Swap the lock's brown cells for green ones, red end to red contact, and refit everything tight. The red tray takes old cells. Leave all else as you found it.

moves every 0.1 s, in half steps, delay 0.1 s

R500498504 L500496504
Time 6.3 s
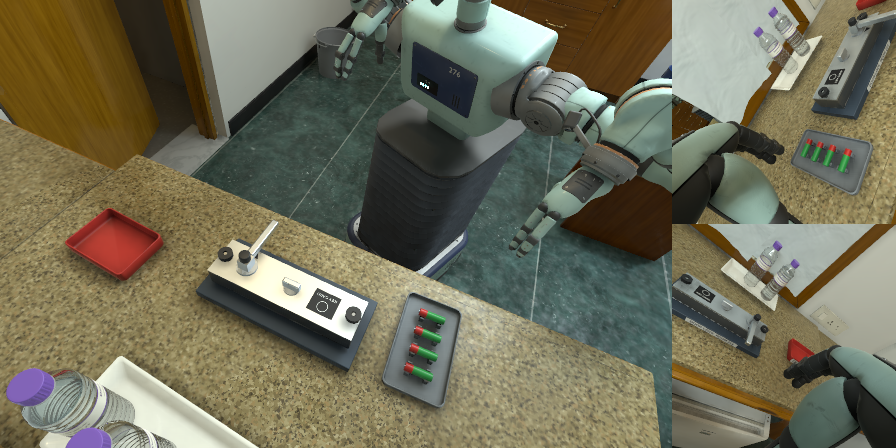C552 R522585410500600500424500435081t513490603i518589604m503590605e487542478 L588603329500600500575500566081t513510603i518411604m503410605e671593350

B503502505
B512508519
R500498498 B523517536
B532524551
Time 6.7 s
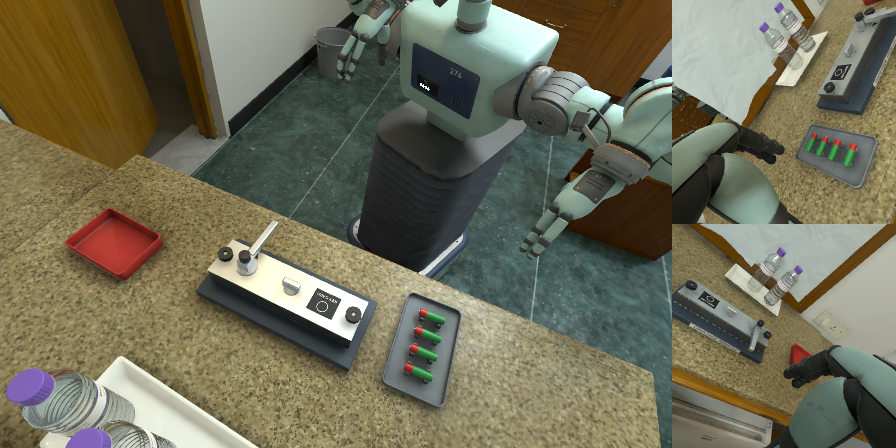C552 R524585405500600499427500432081t513490603i518589604m503590605e486542473 L592602326500600499573500569081t513510603i518411604m503410605e674593350

L503506486 B538527559
B539528561
B536527557
B529522547
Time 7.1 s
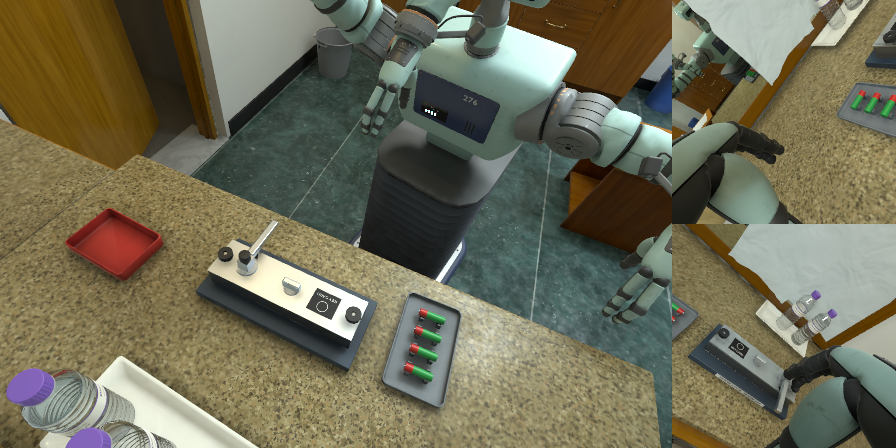C552 R533586368500600501440501420081t513490603i518589604m503590605e484542434 L614604304500600501559499581081t513510603i518411604m503410605e689593344

B520514533
B509506515
hold
hold
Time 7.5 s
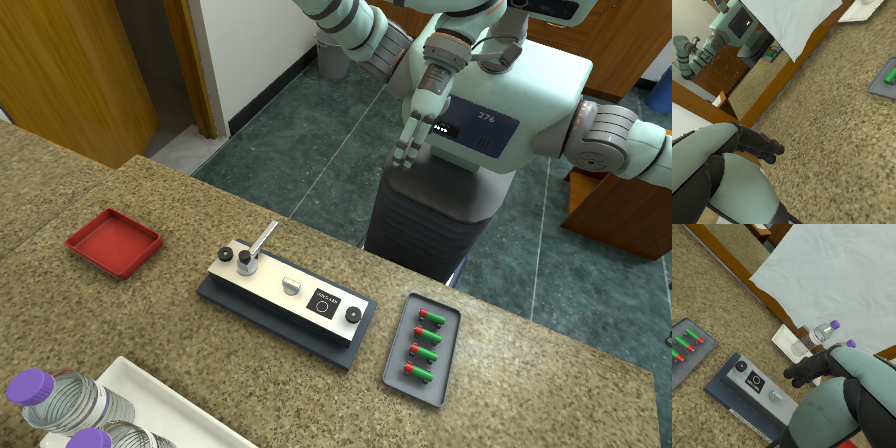C552 R540586355500600501447500415081t513490603i518589604m503590605e486542411 L627604297500600501552500585081t513510603i518411604m503410605e700593343

hold
hold
hold
hold
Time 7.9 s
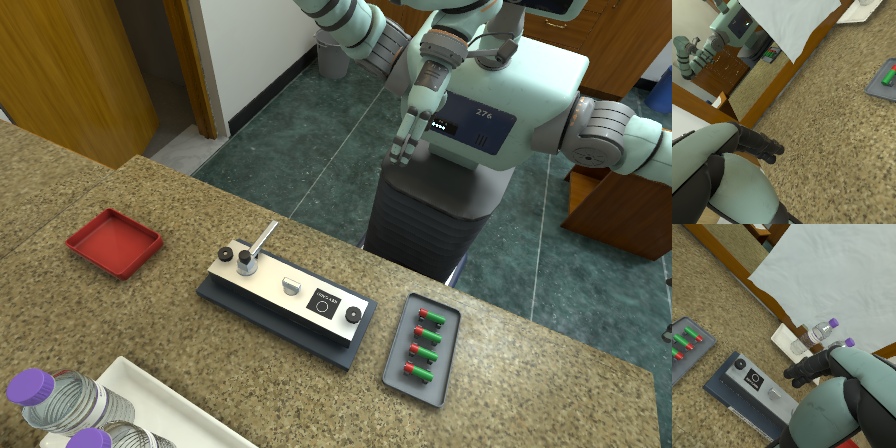C552 R540586356500600500447500415081t513490603i518589604m503590605e486542411 L626604298500600500552500585081t513510603i518411604m503410605e700593343

hold
hold
hold
hold
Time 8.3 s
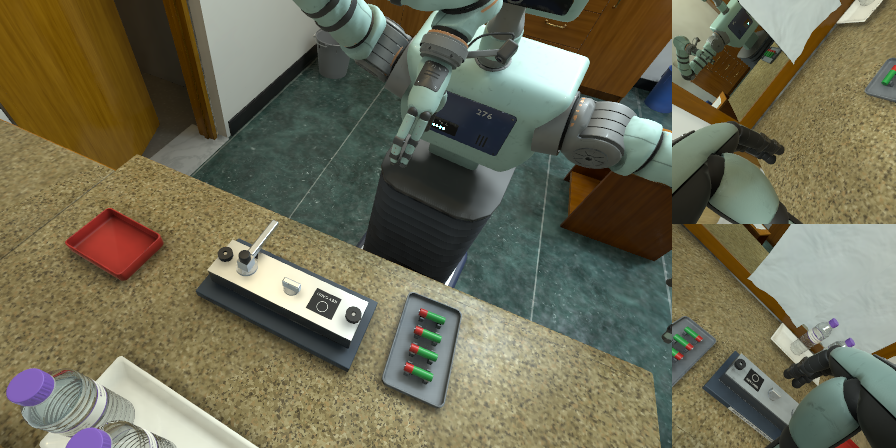C552 R540585356500600500447500415081t513490603i518589604m503590605e486542411 L626603298500600500553500585081t513510603i518411604m503410605e700593343

hold
Li501500500
Li502500500m501500500
Lm502500500
hold
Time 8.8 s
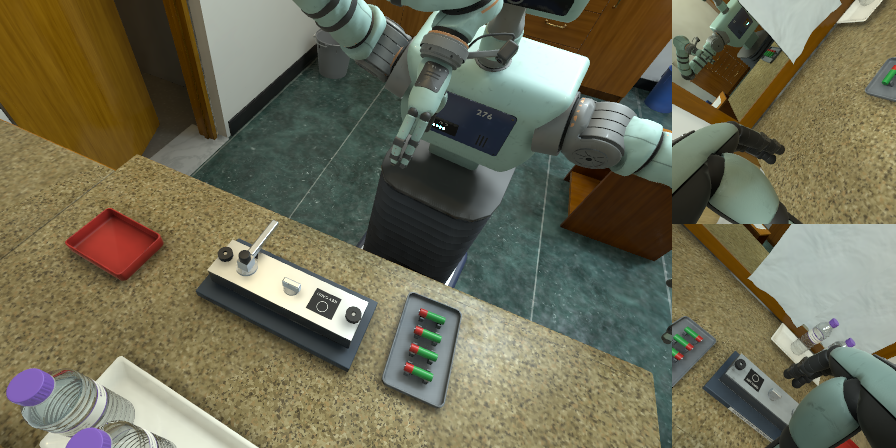C552 R540586356500600500447500415081t513490603i518589604m503590605e486542411 L626604298500600500553500585081t513510603i519411604m504410605e700593343

hold
hold
hold
hold
hold
Ri501500500
Ri502500500m501500500
Rm502500500
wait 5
Le494512490
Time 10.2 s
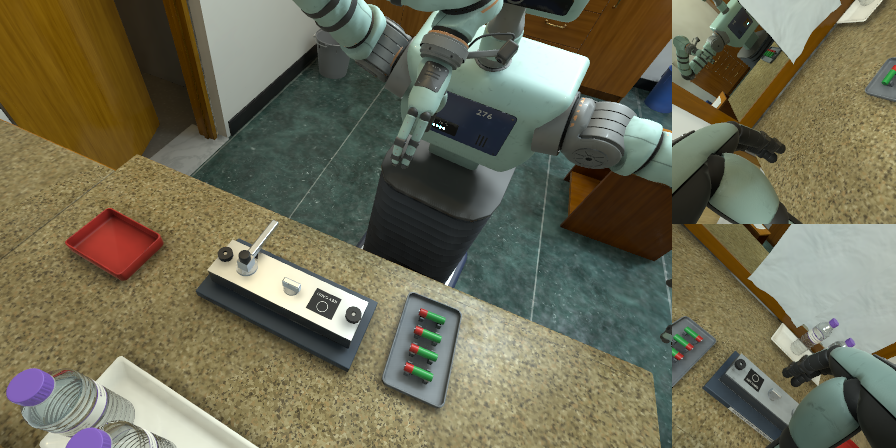C552 R540585356500600500447500415081t513490603i520589604m505590605e486542411 L626604298500600500553500585081t513510603i520411604m505410605e700593343

Le489526480
Le487530481
Le483532477
Li500501501e483534477
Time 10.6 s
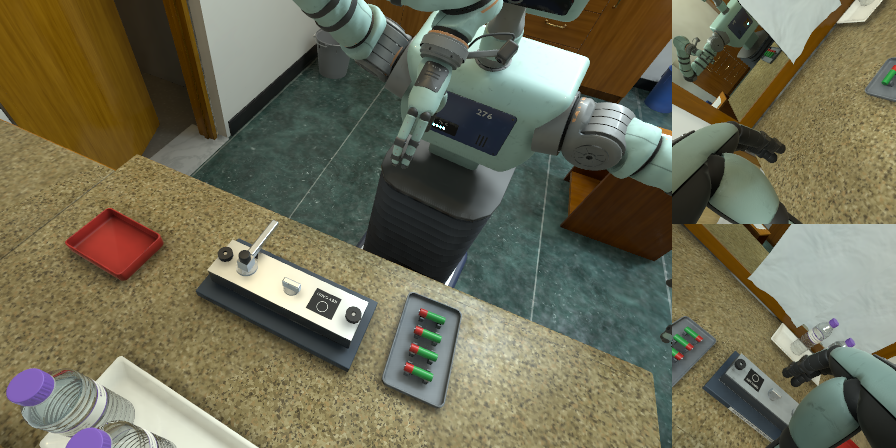C552 R540586356500600500447500415081t513490603i520589604m505590605e486542411 L626604298500600500553500585081t513510603i520411604m505410605e698598340

L484500505500506500500t500494501i500509501m500506500e479522475
L456508508500516500500t500489501i500514501m500512500e477502473
L425516513500526500500t500488501i500512500m500512500e475486469
L401522516500534500500t500488500i500510499m500512500e465472461
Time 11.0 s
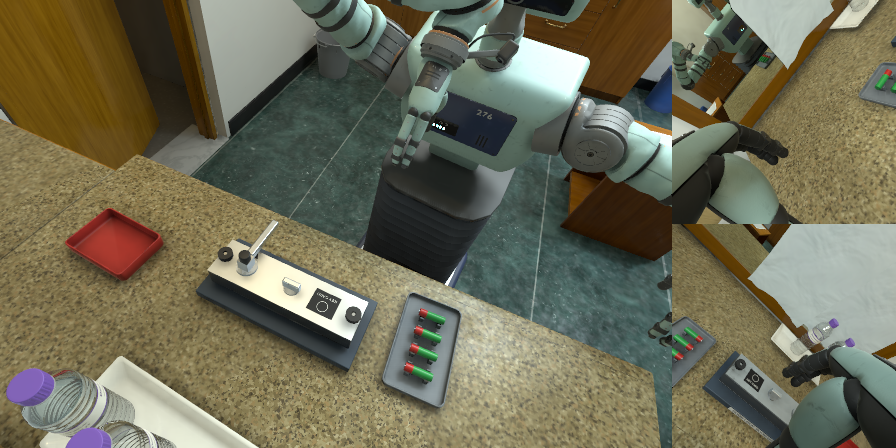C552 R540585356500600500447500415081t513490603i520589604m505590605e486542411 L621605298500600500557499582074t513505604i520420606m505416605e694602335

L387524518498540500500t500489500i500511500m500512500e454466452
L383526518498542502500t500488500i500511500m500512500e436488442
L381528516500542504500t500490500i500505500m500507500e415530431
L379526518500542504500t500496500i500504500m500505500e391558428
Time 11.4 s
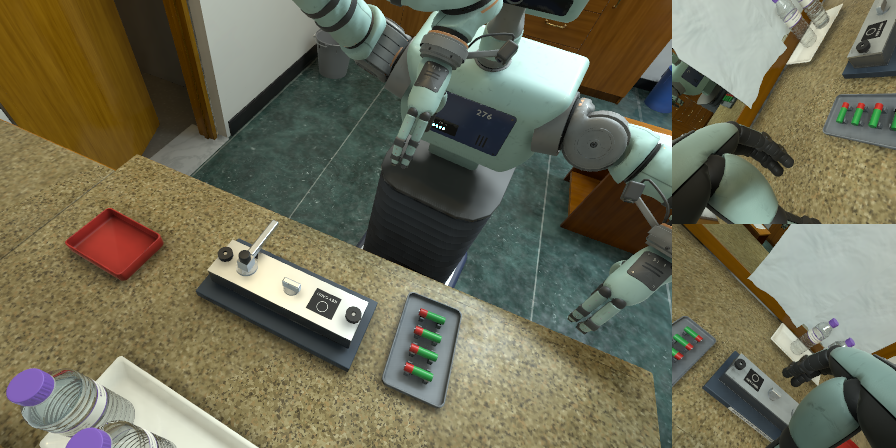C552 R540586356500600500447500415081t513490603i520589604m505590605e486542411 L598611301502600500578499563046t513491605i520434605m505431605e683596324

L377526519500544502500t500497500m500503500e378564437
L377528519500544502500t500495499i500503499m500503499e374562451
L379528520500542502500t501480495i499510498m500510497e375558467
L379528520500542504500t500495500i500502500m500503500e375554481
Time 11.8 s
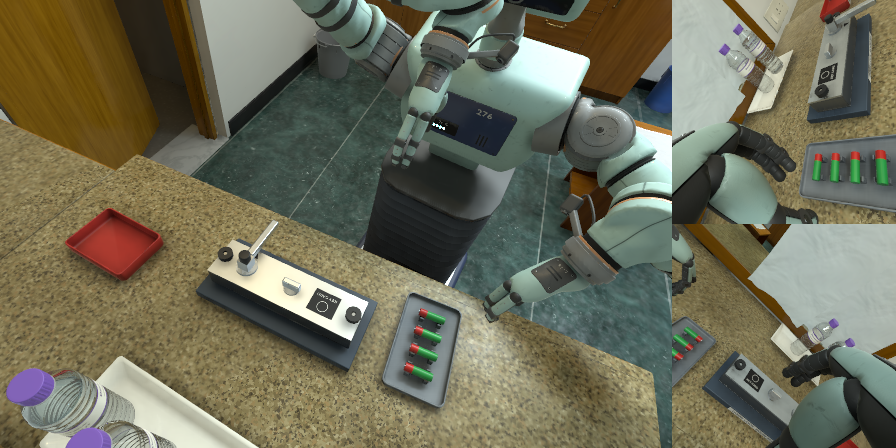C552 R540586356500600500447500415081t513490603i520589604m505590605e486542411 L571618304501600500594499534035t513485605i520438605m505437605e658607310

L379526520498542504500t500505501i501497501m500498501e376546495
L381528520498542502500e376540505
L383528518500542502500t500506501e379532516
L385530518500540502500i500499500e383524524
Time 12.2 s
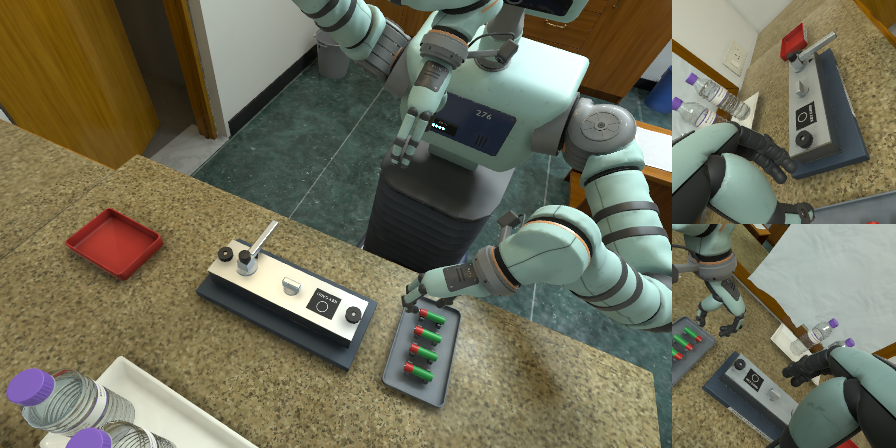C552 R540585356500600500447500415081t513490603i520589604m505590605e486542411 L545624307501600500600499502031t513482604i520438605m505438605e631616308

L403524516498534504500
L429516513498524504500
L460508507500514502500
L486502503
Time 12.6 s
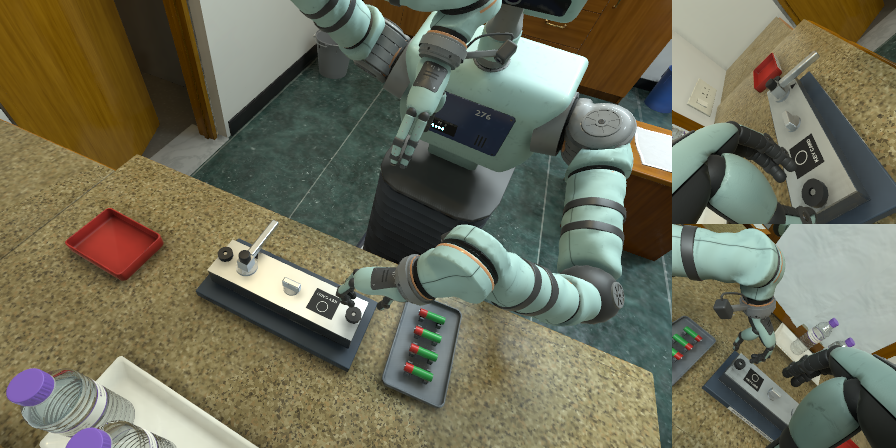C552 R539586356500600500447500415081t513490603i520589604m505590605e486542411 L522630310501600500597499475034t513484605i520437605m505437605e608618313

hold
hold
hold
hold
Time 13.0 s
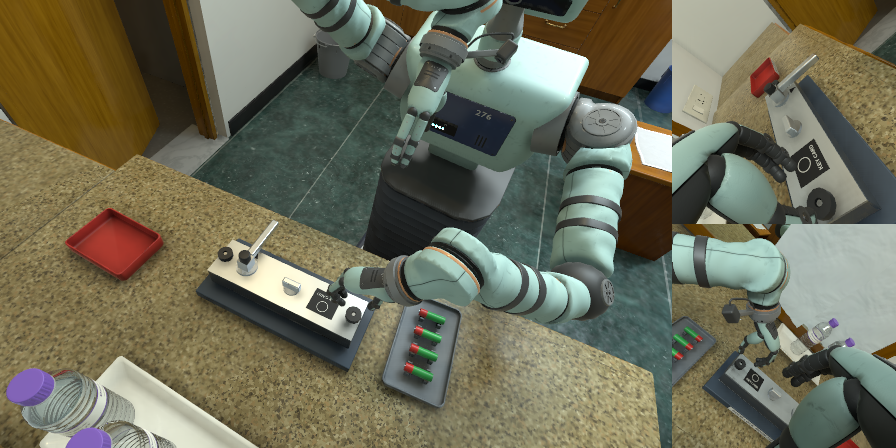C552 R540585356500600500447500415081t513490603i520589604m505590605e486542411 L521631310500600500597500474034t513484605i520437605m505437605e608618313

hold
L502494502
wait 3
R500498502
R496502504504504496500
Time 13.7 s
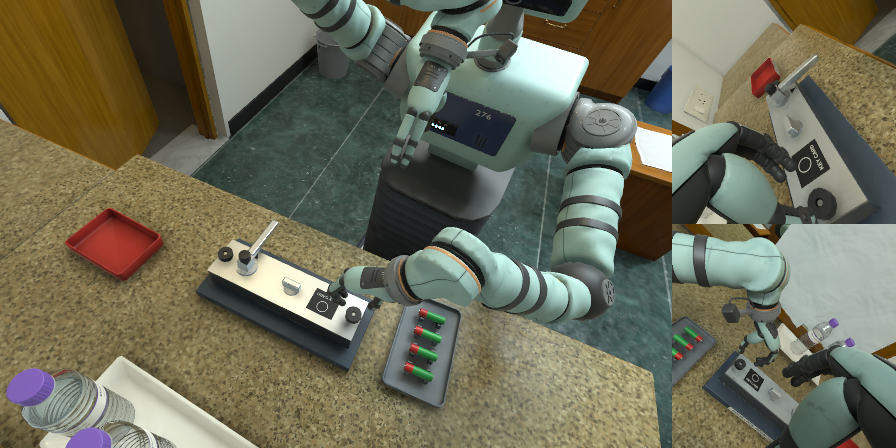C552 R540585356500600500447500415081t513490603i520589604m505590605e486542411 L521630310500600500597500475034t513484605i520437605m505437605e608618313

R488506506510512492500
R480512507517518487500
R472518511523526481500e482516505
R465522515531534477500e480518507
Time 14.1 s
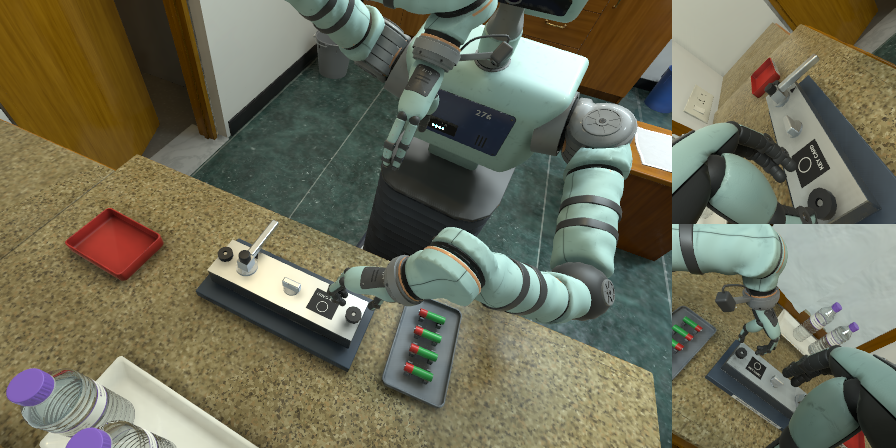C552 R537587357507600507441510420081t513490603i520589604m505590605e484544411 L522630310500600500597500475034t513484605i520437605m505437605e608618313

R463524521537538471500e476524507
R461526525541546466500e472528511
R461524527548552460500e470532513
R461518529554556454500e467536515
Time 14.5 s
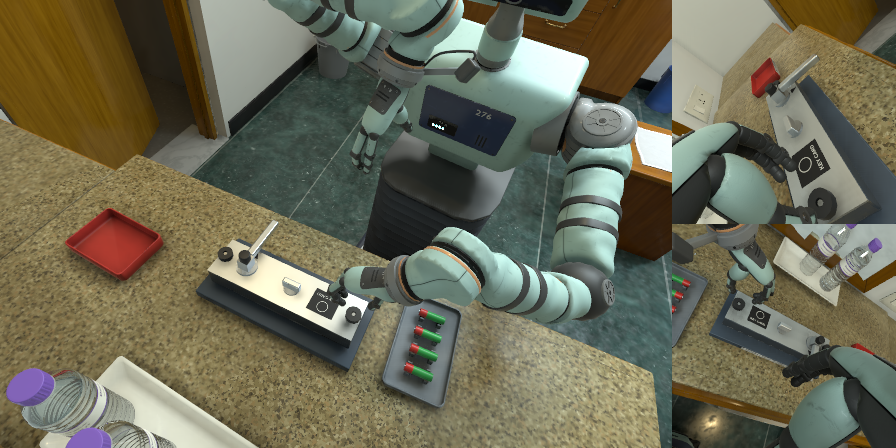C552 R529593361534590528426544448081t513490603i520589604m505590605e479549413 L521630310500600500597500475034t513484605i520437605m505437605e608618313

R461510527556560448500e465540521
R465500521556560442500e465544523
R472490509550556436500e469544521
R484478495538546433500e473542519
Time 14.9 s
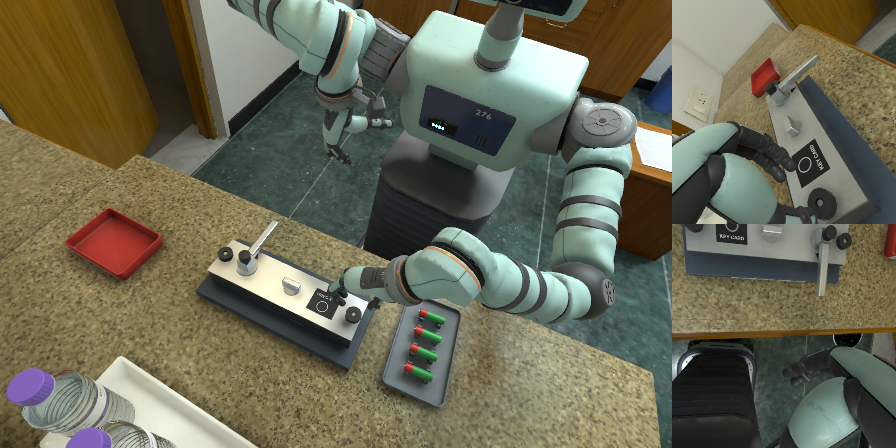C552 R522595367579552534443582508081t513490603i520589604m505590605e471557418 L521631310500600500597500475034t513484605i520437605m505437605e608618313

R505468482523536433500e478544507
R527456469507528430500e482544499
R540442459495526428500
R538430451491528428500
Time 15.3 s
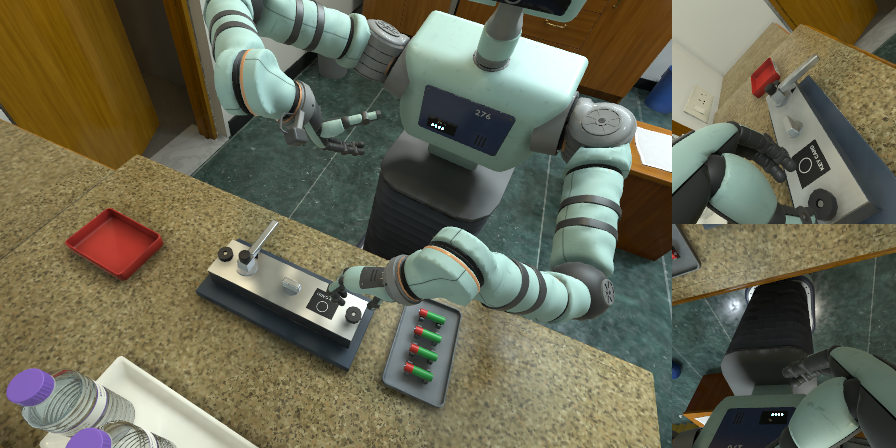C552 R523587362599498513497594535081t513490603i520589604m505590605e465566422 L521630310500600500597500475034t513484605i520437605m505437605e608618313

R526418445495534424500 L502496500
R504410438503542422500e486556495
R476408433511546420500e486562499
R445416428521548417500e488560504
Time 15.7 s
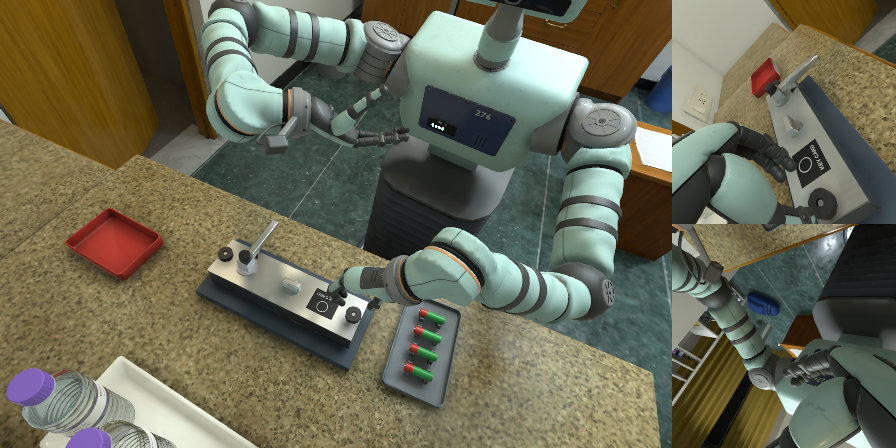C552 R527568348583445488556579526081t513490603i520589604m505590605e462576421 L521630310500600500597500475034t513484605i520437605m505437605e608618313

R417432423531550415500e490560506
R395456424541548415500e492560508
R377486427551542416500e491560514
R368518433559534416500e493560516
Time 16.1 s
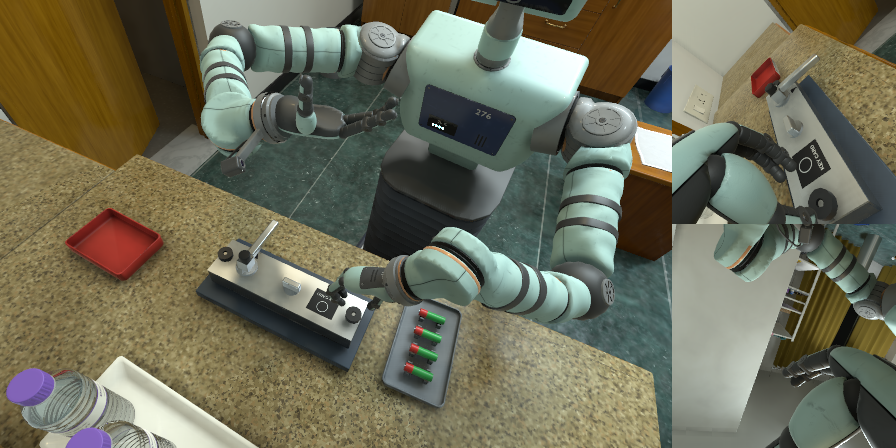C552 R507553330525417450597524509081t513490603i520589604m505590605e460588424 L521630310500600500597500475034t513484605i520437605m505437605e608618313

R368552441565528414500e495562518
R380580456569518415500e499558522
R401606472571508415500e501558524
R428620485571498419500e501552524
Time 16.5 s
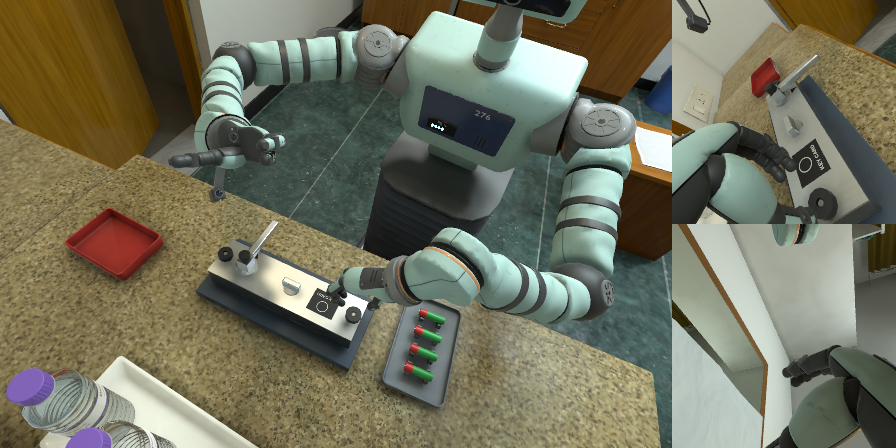C552 R475565315468456416591463484081t513490603i520589604m505590605e459600429 L521630310500600500597500475034t513484605i520437605m505437605e608618313

R462620491575488427500e503540514
R498596490572480443500e504520496
R526564491568474460500e503498478
R536544497563472474500e501484466
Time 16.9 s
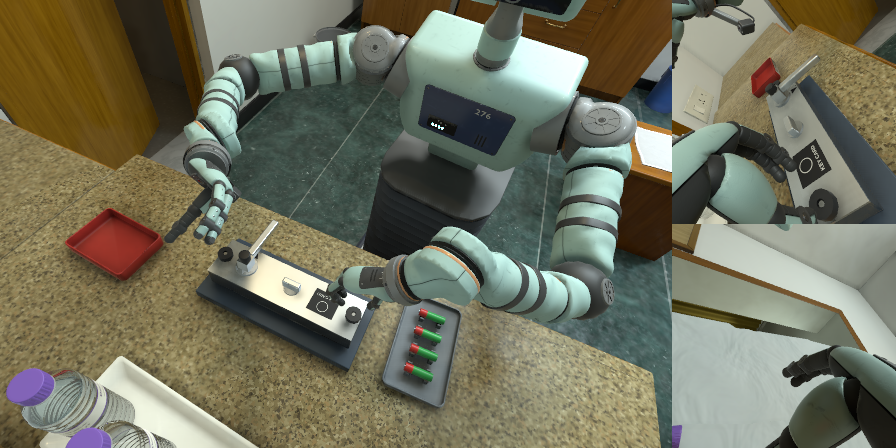C552 R465593311469527409565436459081t513490603i520589604m505590605e459608433 L521630310500600500597500475034t513484605i520437605m505437605e608618313

R540530507559472482500e503482464 L504496500
R539522517557474486500e505482462
R537516527554474490500e505480464
R533510537552474492500e507482466
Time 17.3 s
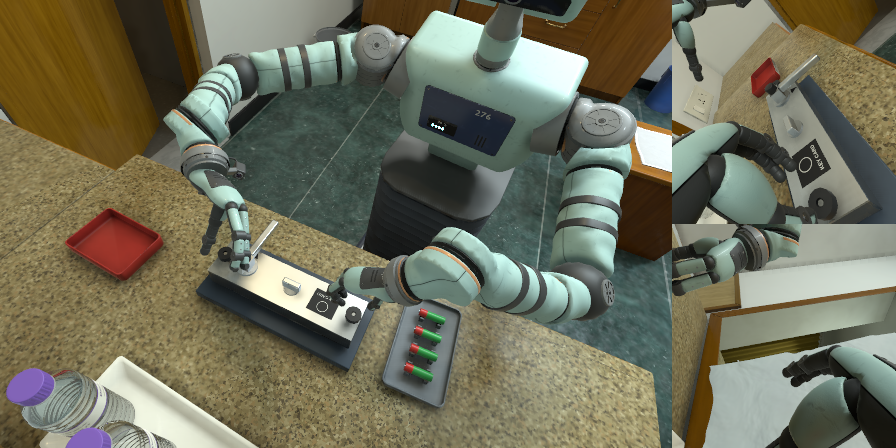C552 R473603313494568427565448446081t513490603i520589604m505590605e459604427 L521630310500600500597500475034t513484605i520437605m505437605e608618313

R528504541548476494500e507480466
R524498545544478498500e507478468
R518496547540478501500e507480470
R512492544536480503500e507480472
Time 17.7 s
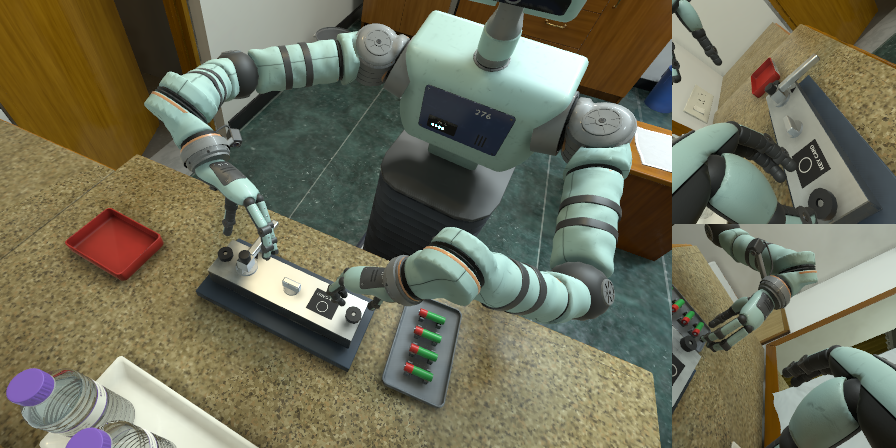C552 R480606324509591461575468442081t513490603i520589604m505590605e461598420 L521630310500600500597500475034t513484605i520437605m505437605e608618313

R508490542532482507500e507482472
R503488540528484509500e509486474
R499486536524484509500e509484476
R499486532520486509500e507482478
